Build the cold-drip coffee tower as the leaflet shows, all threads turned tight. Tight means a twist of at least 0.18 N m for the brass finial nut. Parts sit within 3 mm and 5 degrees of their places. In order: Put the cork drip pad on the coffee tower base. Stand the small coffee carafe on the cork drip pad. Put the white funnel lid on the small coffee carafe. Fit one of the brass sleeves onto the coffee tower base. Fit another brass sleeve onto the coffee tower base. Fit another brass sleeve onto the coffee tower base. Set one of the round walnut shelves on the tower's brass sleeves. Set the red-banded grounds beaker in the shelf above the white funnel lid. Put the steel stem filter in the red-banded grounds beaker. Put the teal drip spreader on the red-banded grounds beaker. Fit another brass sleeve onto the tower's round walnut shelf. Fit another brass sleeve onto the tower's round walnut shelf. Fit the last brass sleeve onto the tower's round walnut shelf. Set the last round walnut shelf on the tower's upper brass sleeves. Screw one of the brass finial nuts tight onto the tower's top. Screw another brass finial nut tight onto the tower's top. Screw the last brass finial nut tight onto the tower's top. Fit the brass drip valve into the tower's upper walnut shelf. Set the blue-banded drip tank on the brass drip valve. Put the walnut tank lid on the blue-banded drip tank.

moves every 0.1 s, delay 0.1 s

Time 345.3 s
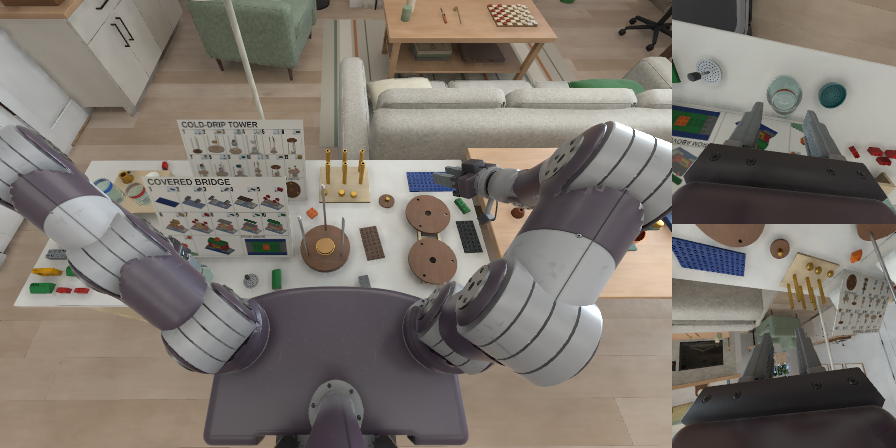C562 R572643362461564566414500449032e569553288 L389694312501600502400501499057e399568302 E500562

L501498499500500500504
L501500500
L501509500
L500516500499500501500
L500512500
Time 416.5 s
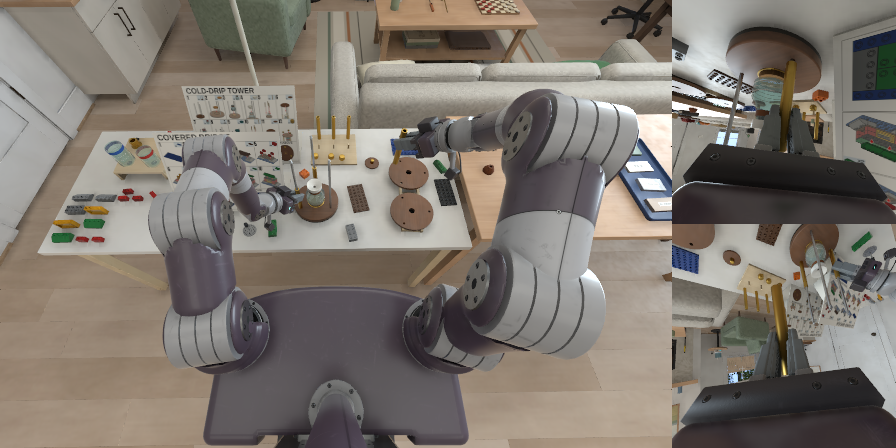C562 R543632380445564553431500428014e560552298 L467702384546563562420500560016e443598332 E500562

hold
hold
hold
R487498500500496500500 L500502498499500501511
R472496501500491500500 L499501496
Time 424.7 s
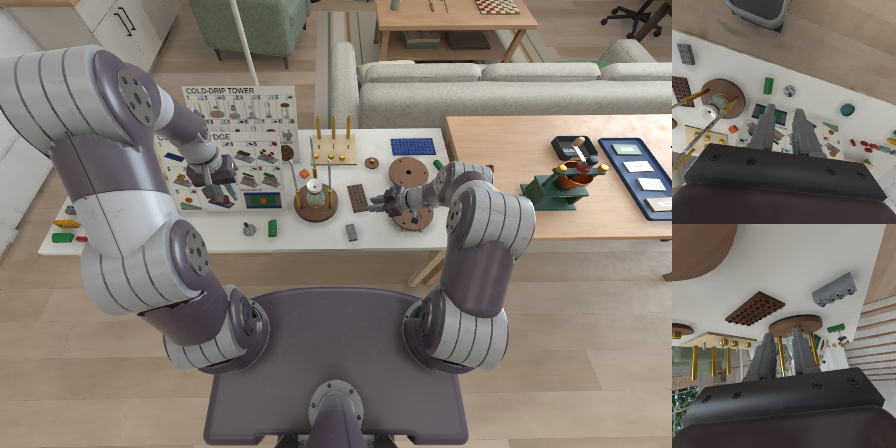C562 R534706377432567529461501408026e564608326 L429649346500600500401500485027e443542300 E500562

R556510491498509498500
R554509492498509497500
R547509493499508497500
R536507494499507498500
R520503497
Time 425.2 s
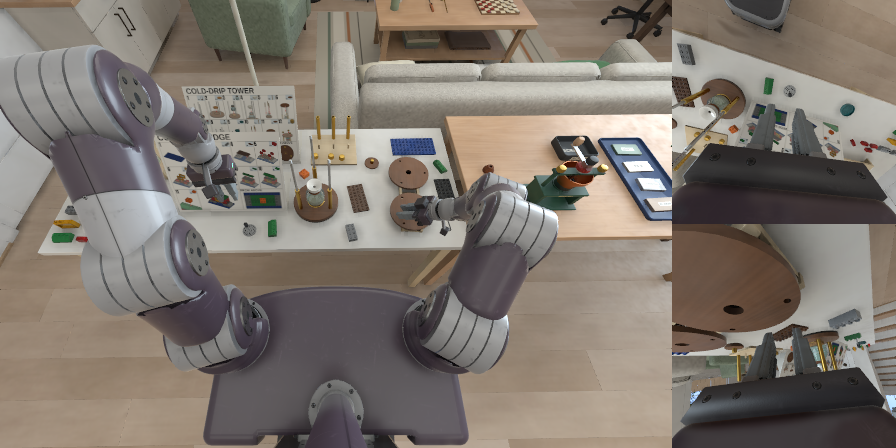C562 R561712373439570537448500415026e579612321 L429649346500600500401500485027e442542300 E500562

hold
hold
hold
R500499499
hold
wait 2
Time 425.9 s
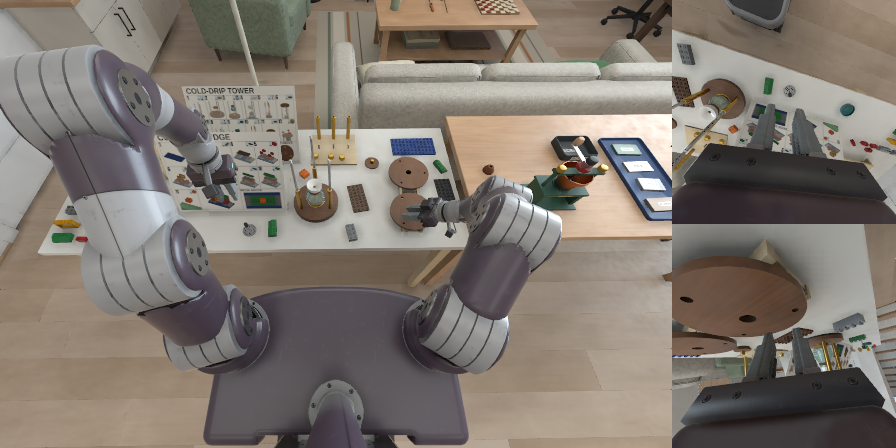C562 R565712373440570538446500416026e582612319 L429649346500600500401500485027e442542300 E500562

R500499499500500500540
R500499499500500500540
R500499499500500500540
R499499499500500500540
R499499499500500500540
R499499500501500500540
R500499500501500500540
R500499499500500500515
hold
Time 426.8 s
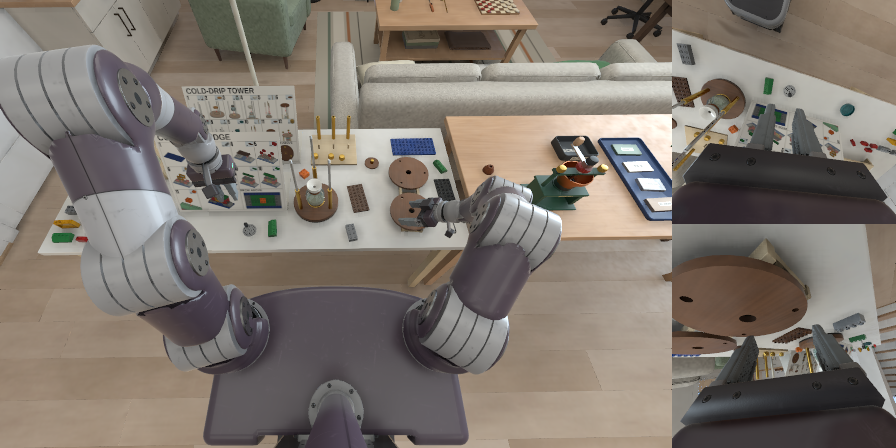C562 R565712373440570538446500416080e582613319 L429649346500600500401500485027e442542300 E500562

hold
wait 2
R500504499
R500514498501501499500
R500518497
R500515498
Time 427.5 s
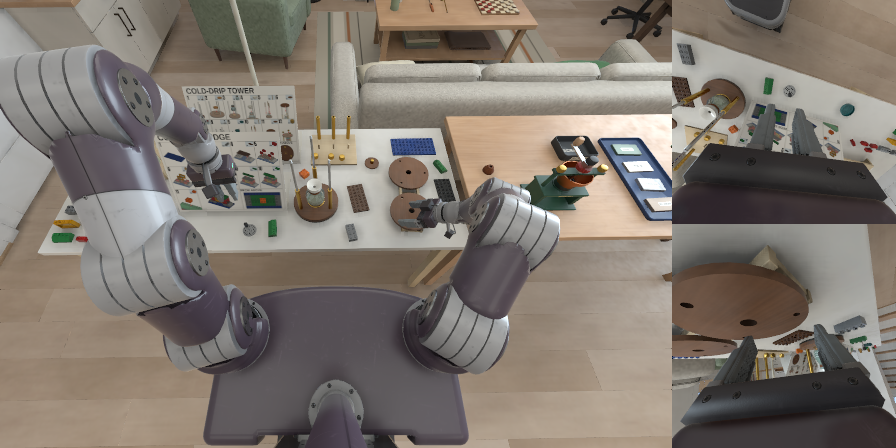C562 R565715373441570539446501416080e582615319 L429649346500600500401500485027e443542300 E500562

R500509499
hold
hold
hold
R499499499500500500482
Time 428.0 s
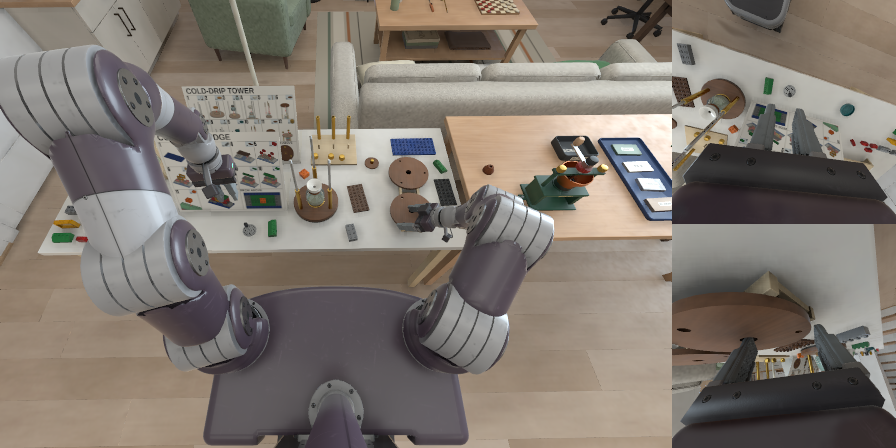C562 R565720372441571539445501416080e582619319 L429649346500600500401500485027e442542300 E500562

hold
hold
hold
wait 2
R500492499500500500490
R500479499
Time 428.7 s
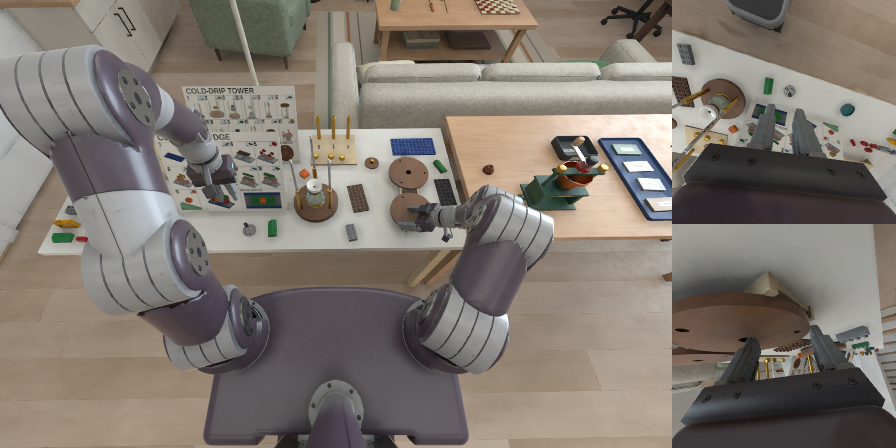C562 R565719372441571539445501416070e582619319 L429649346500600500401500485027e442542300 E500562

R503465497500501500500
R507455493500503500500
R512450489500505500500
R515450486500506500500
R517449485500507501500e506453483 Le500501501
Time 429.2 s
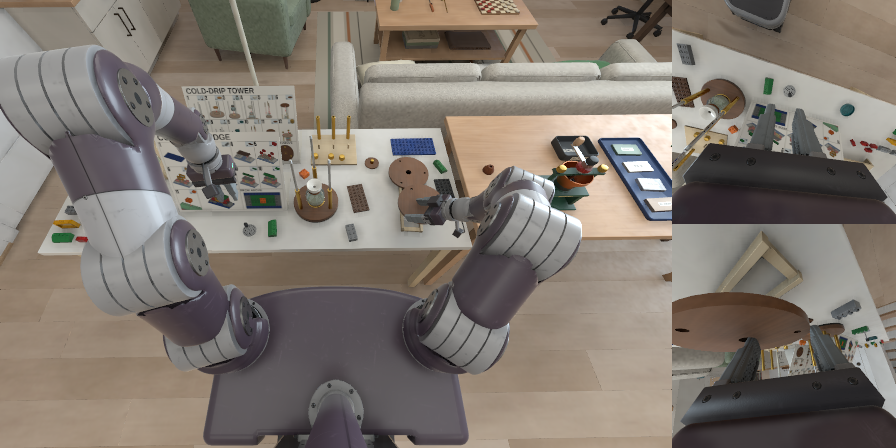C562 R569699369444571543440501420070e583601315 L429649346500600500401500485027e443542300 E500562

R518450485500507501500
R518450486500507500500
R517451485500508500500
R518449485500508501500
R518450484500508501500
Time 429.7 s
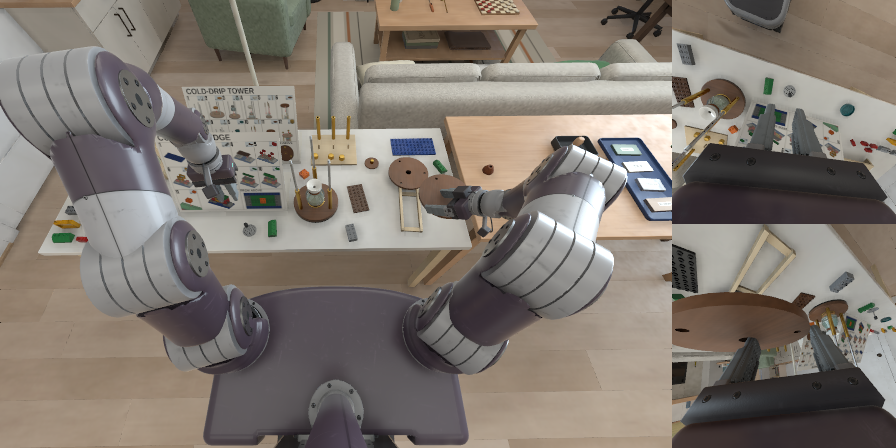C562 R578673361451571551429501430070e583576304 L429649346500600500401500485027e442542300 E500562

R518450485500508501500
R518450485500508500500
R518450485500508500500
R518450485500509500500
R517453486500508500500e488471478 Le500501500
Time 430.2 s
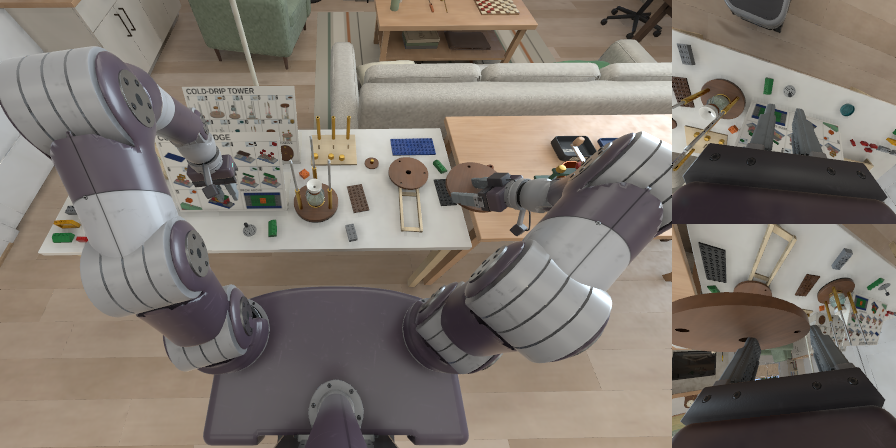C562 R588647353459571558418500442070e578557289 L429649347500600500401500485027e442542300 E500562

R514461488500506501500e493474485 Le500502500
R510473492500504501500e496481491 Le500502500
R505487496500502500500
hold
hold
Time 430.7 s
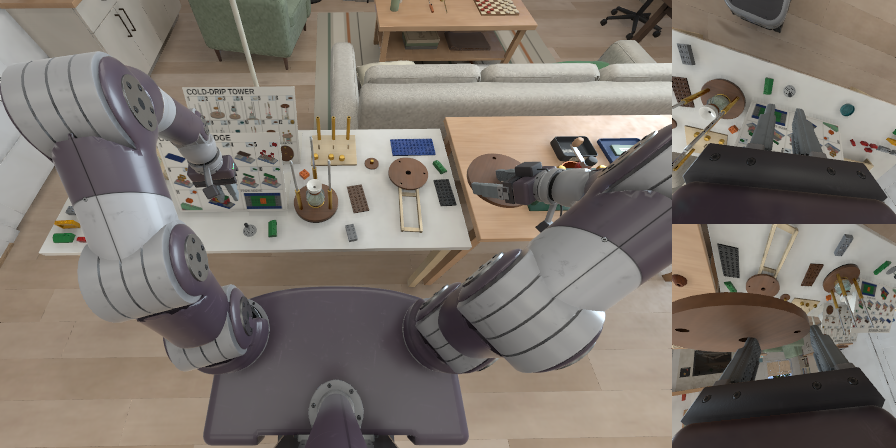C562 R594633349464571561414500450070e575547282 L429650347500600500401500485027e442543300 E500562

hold
B501502500
B502507500
B505515500
B508523500
R495498500 B510531500
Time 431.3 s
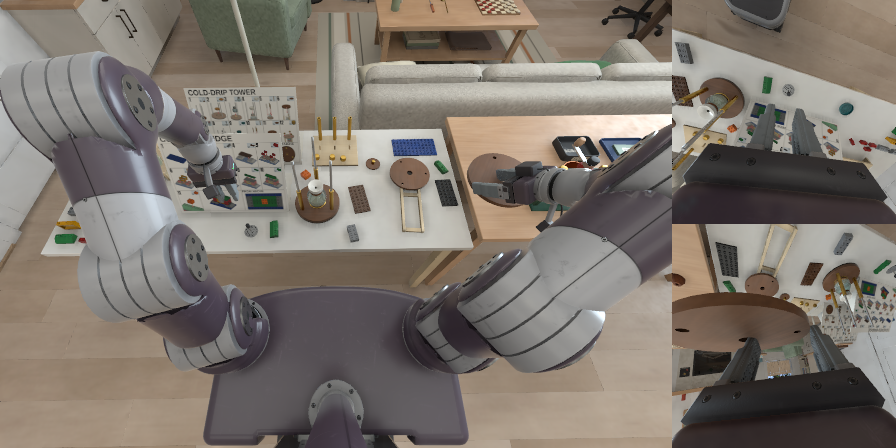C562 R593633349464570561414500449070e573546282 L428650347499600500401500485027e441543300 E500562

B512538501
B515546501
B517550501
B519556500
B520559501
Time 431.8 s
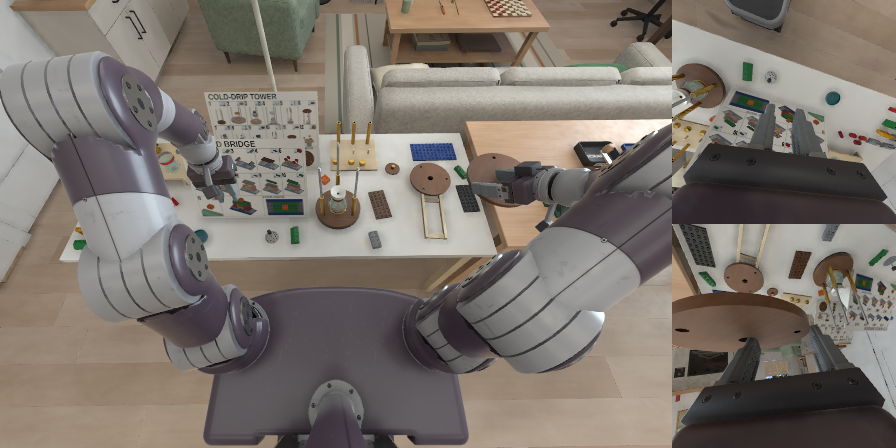C562 R593633349464571561414500449070e574546282 L428650347500600500401500485027e442543300 E500562

B521564501
B521565501
B522568500
B522568501
B523569501
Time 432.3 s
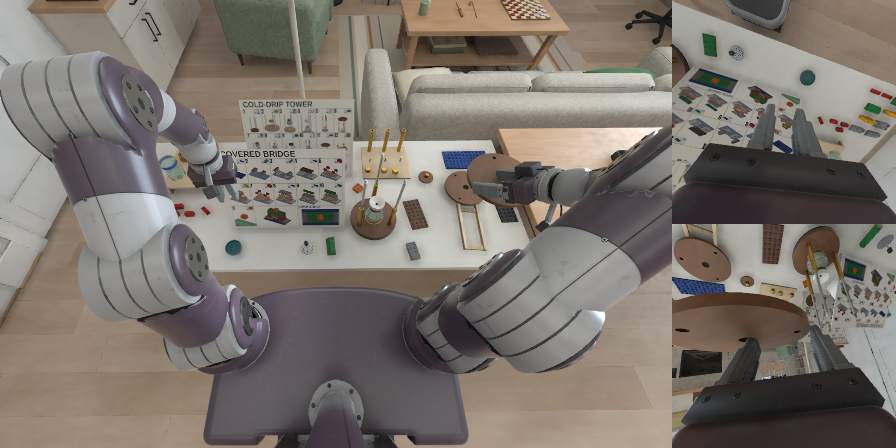C562 R594633349464571561414500449070e575546282 L429650347500600500401500485027e443543300 E500562

B522566501
B521563501
B519560501
B518556500
B517550500
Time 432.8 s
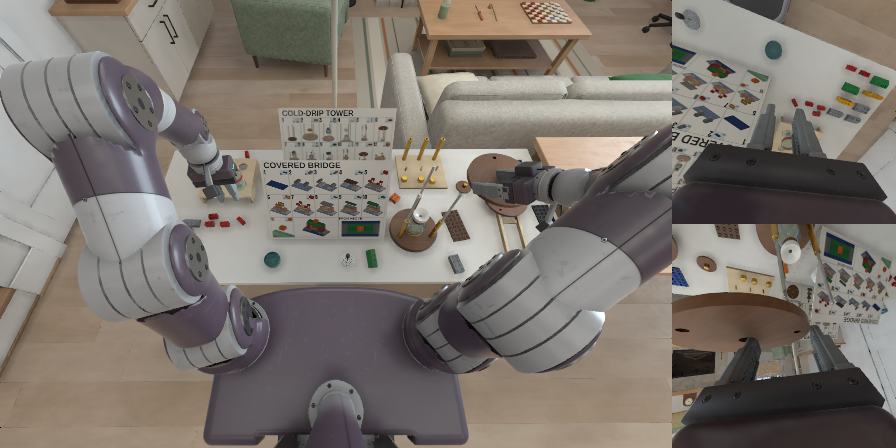C562 R594633349464571561414500450070e575546281 L429650346500600500401500485027e443543299 E500562

B515545501
B513539501
B511532500
B508525500
B505516500
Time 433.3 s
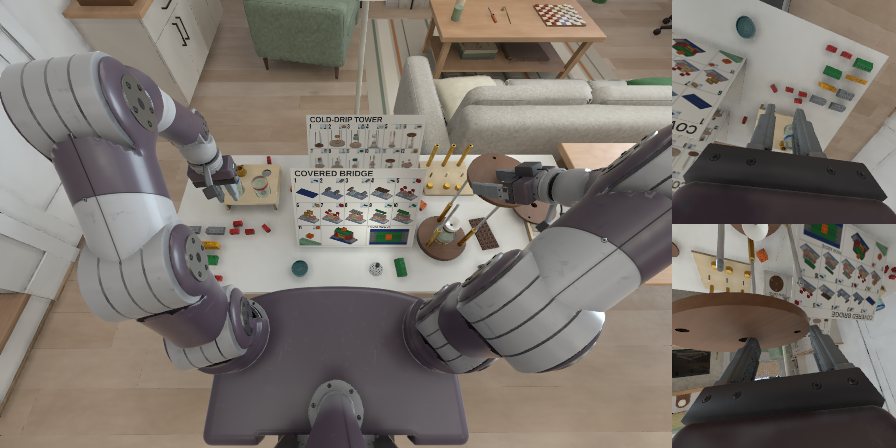C562 R594633349464571561414500450070e575546281 L429650346500600500401500485027e443543299 E500562

B503508500
hold
hold
hold
hold
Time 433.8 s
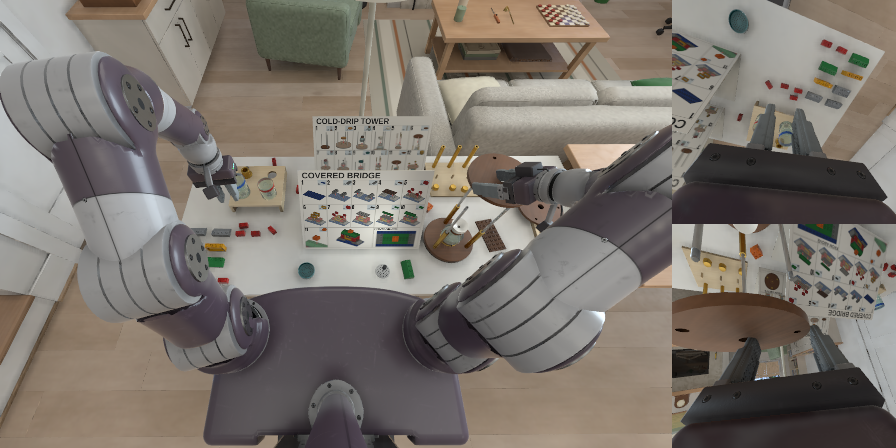C562 R594633349464571561414500450070e574546282 L429650347500600500401500485027e442543300 E500562

hold
R497503497 L500509510500501500540
R496506495500499499500 L503518522500502500540
R497505497 L505526532500503500533
L505531539501503500500
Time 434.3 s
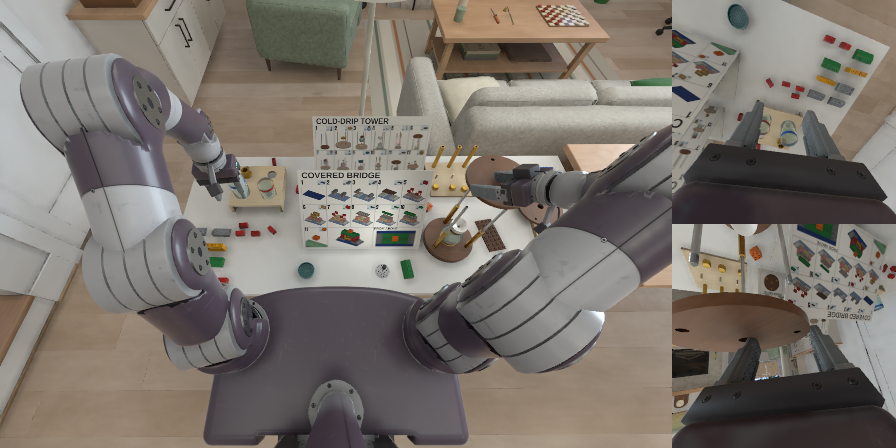C562 R593635349464571561414500449070e575547282 L430654351500600500401500486067e442547305 E500562

L505534542501503500500
L505534542501504500500
L505534541501504500500
L505534541501504500500
L505533541501504500500
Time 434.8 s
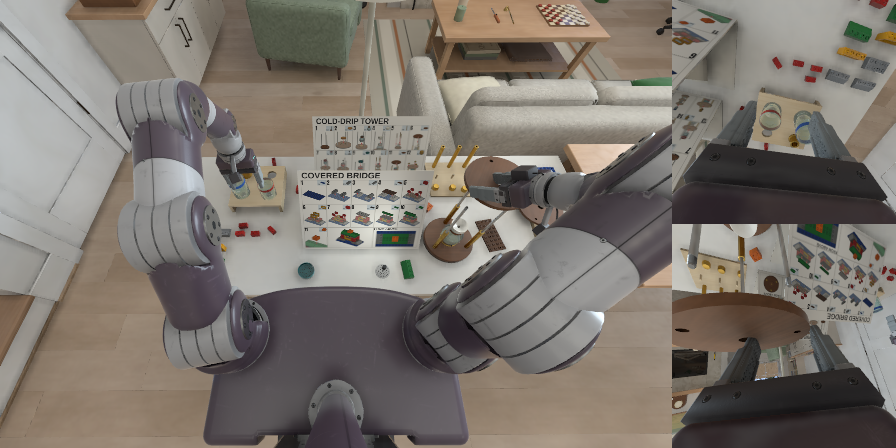C562 R592635348464571561414500449070e574547282 L432673375500600499400500493074e442572327 E500562

L505533541502504500500
L504529536502503500500
L503522528502502500500
L502512515
hold
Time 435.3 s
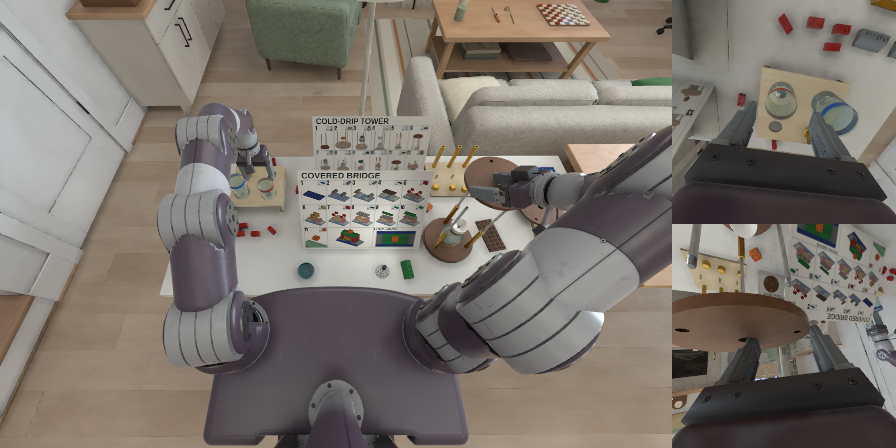C562 R592636348464571561414500449070e574547281 L434687392500600499400500498074e443591336 E500562

L500499500
hold
hold
hold
hold
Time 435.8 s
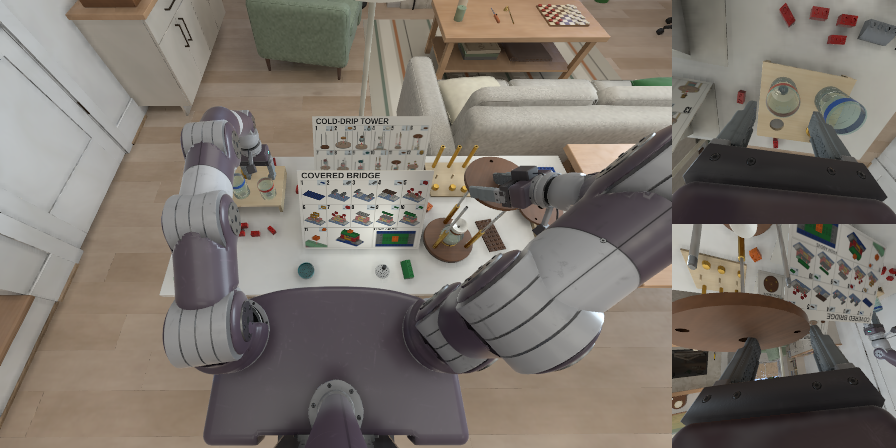C562 R592635348464571561414500449070e574547282 L434689394500600500400500498074e443593336 E500562

hold
L499499499
hold
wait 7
R499508499501500500500
R499517498
